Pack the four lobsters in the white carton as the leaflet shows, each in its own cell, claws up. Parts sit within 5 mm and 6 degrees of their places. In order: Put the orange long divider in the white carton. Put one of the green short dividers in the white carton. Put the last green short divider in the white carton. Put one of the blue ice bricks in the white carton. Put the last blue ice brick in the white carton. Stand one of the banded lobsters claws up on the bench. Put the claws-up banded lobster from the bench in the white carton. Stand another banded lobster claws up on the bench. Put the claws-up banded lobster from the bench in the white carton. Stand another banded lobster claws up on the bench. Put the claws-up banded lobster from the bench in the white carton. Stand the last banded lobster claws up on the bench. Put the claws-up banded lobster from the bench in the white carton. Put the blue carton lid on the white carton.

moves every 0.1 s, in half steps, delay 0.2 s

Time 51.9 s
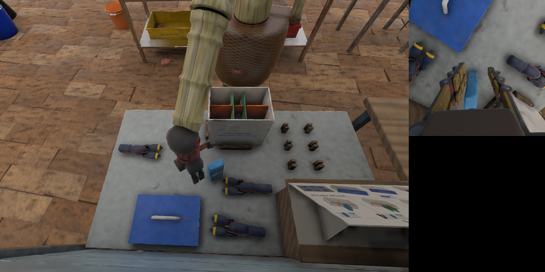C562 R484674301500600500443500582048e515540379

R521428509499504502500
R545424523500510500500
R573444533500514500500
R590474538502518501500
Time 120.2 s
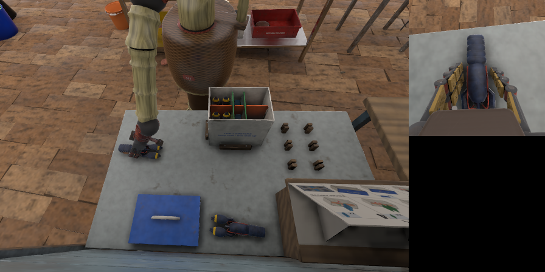C562 R407709343449586505510500599060e462561393

hold
hold
R500498503
hold
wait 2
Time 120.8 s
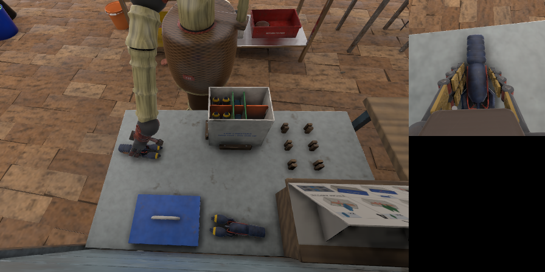C562 R407709343449586505510500599044e462561393

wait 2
R500496503500500500490
R500484503498498499500
R499464502500498497500
R498434499497494488500
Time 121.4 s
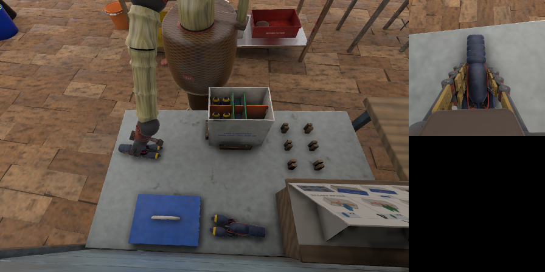C562 R407709343449586505510500599043e462561393

R501408498497490472500
R506402502497486459500
R512416504499486453500
R517436504499486453500
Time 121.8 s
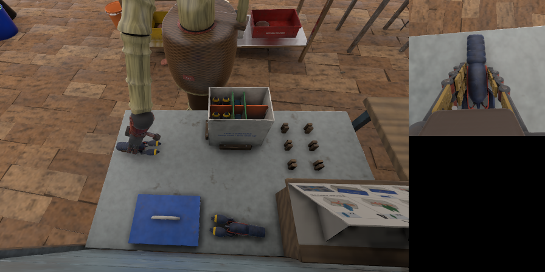C562 R408696343460592501504501600043e458542396

R529454505501484454500
R541466513502484453500
R555476518503482451500
R568482521505482445500
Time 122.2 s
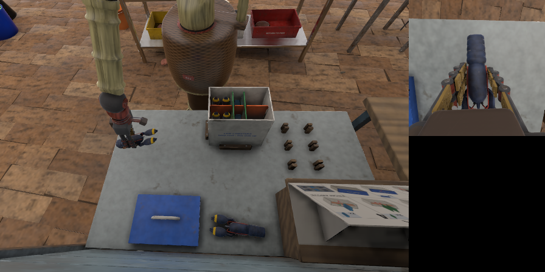C562 R412685345491600499493500600043e447528395

R582492525508480442500
R594500527509478438500
R600508529512478438500
R603512531515478440500
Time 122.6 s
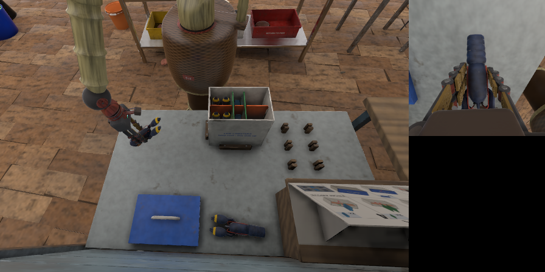C562 R427683350527596506480500598043e440531394

R606516534516478441500
R603516534518480443500
R595518532518482448500
R574516526517486460500
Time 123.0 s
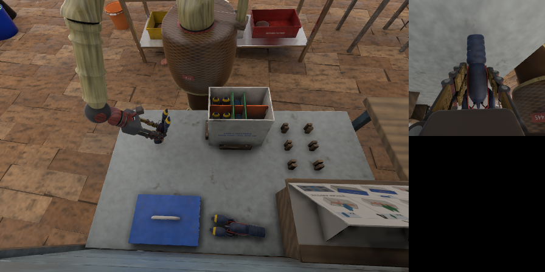C562 R447686356560576523465500594043e436548386

R555514521514488470500
R539512516509492479500
R528514513505494484500
R518518507503498490500
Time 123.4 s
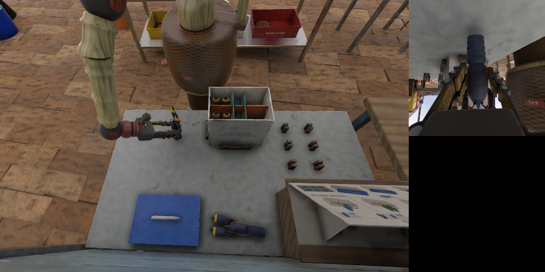C562 R460690361575555537455500590043e437563380

R509520505
Re489516476
R502500501500500500500
hold
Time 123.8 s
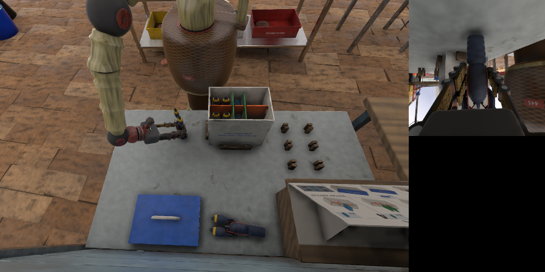C562 R463694362577550540454500589043e437569379

hold
hold
hold
hold
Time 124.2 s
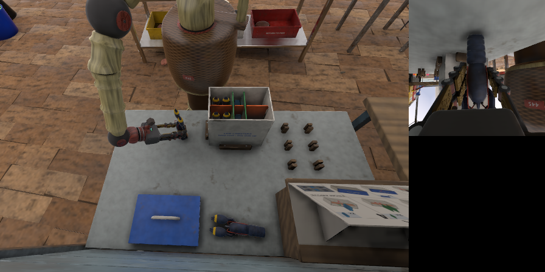C562 R463695362577550540454500589043e437569378

R500496500
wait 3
R500496503500500500517
hold
hold
R502496501
hold
hold
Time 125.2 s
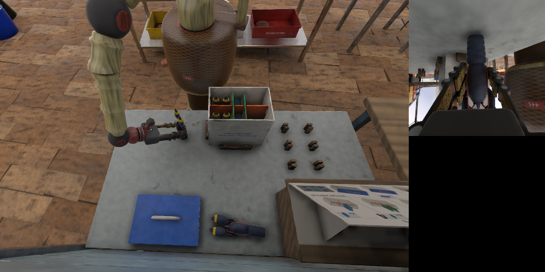C562 R463695362577550540454500589046e437569378

hold
hold
R496494499
R481484492
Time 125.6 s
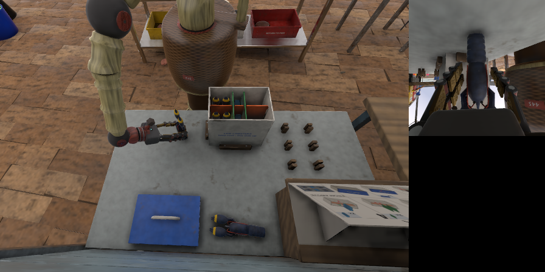C562 R464695362577550540454500589060e437569378

R459468480
R437446467497504503500
R426426461497512507500
R441408471493524515500
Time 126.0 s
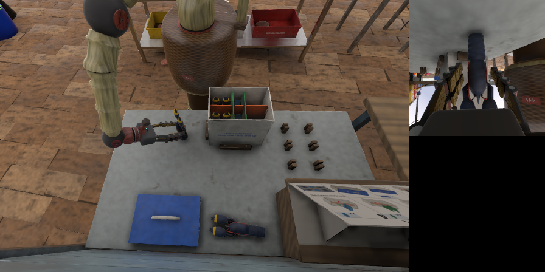C562 R456689358577550539455500589060e434567379

R467398484492536522500
R488400493492544529500
R498412499495546532500
R509430502497548533500
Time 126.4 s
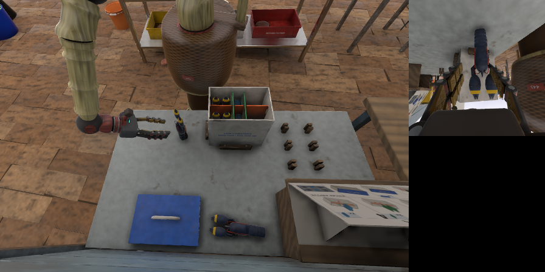C562 R447671353575563518476500597060e432541389

R515444504499550533500
R519456508502552535500
R521462512505552535500
R524468514509552533500
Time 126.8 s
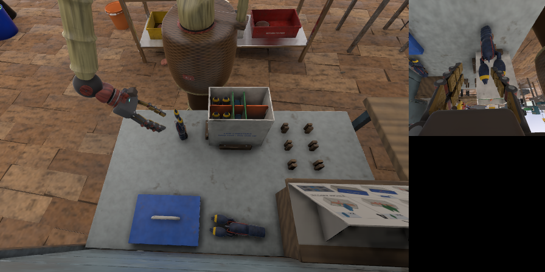C562 R449660353563578496507500600060e439521400

R526472516512550533500
R527478517515550532500
R530480517518550532500
R529484518519548528500
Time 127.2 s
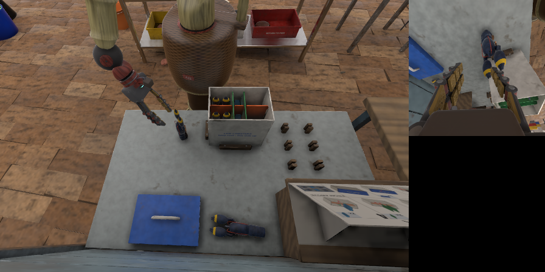C562 R454655356538591482542500591060e454503412

R527488517520544523500
R525492517521540519500
R522494515519536515500
R522496515517534514500
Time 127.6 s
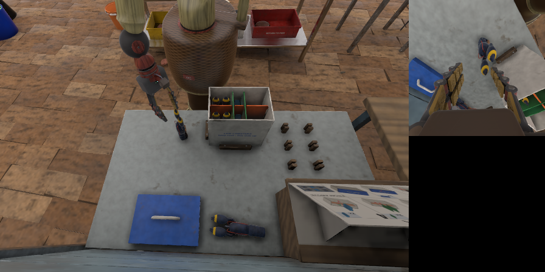C562 R461652360512598486572501570060e469491413

R520496516518532512500
R520494516517530511500
R514494511514524508500
R508496509507514503500
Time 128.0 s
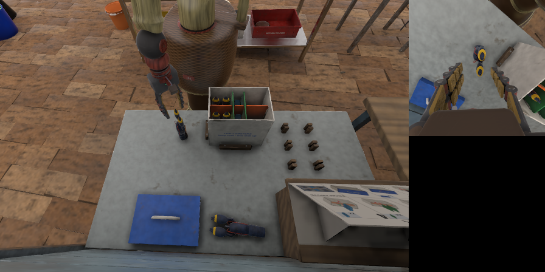C562 R465652362501600497585501552060e475488407

hold
hold
hold
hold
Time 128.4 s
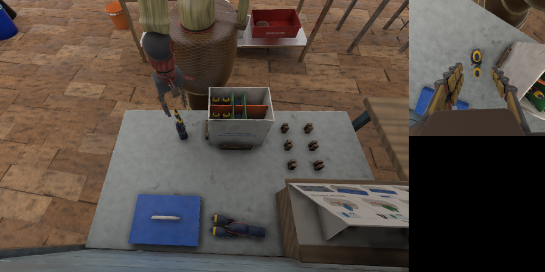C562 R466651363499600500588500547060e476488407

hold
R499514502500504500482
R496532502
R496552502498504499500
R497560500498504499500
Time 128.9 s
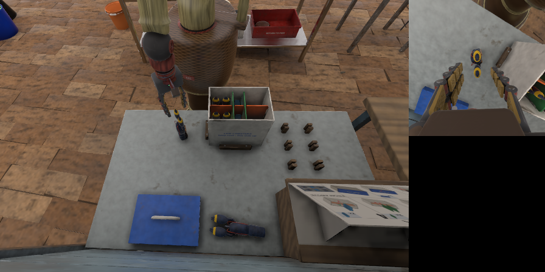C562 R466653363499600500589500546060e475490404

R497562503
R499554504497502500500
R499538504
R501526506
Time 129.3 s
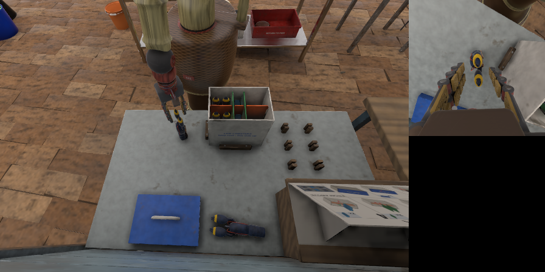C562 R466666362500600500590500544044e473499395

R499510502
hold
hold
hold
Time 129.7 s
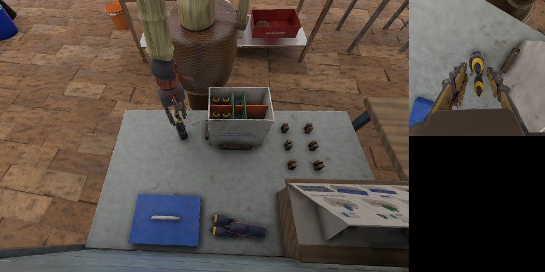C562 R466671363500600499590500544042e472502393

R499498502
hold
hold
R497498503
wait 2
R499496502
hold
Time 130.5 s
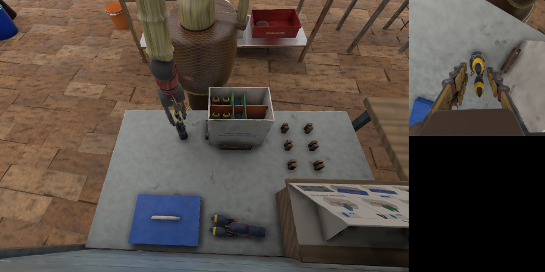C562 R466671363500600499590500544042e472502392

R499496502500500500467
hold
hold
hold
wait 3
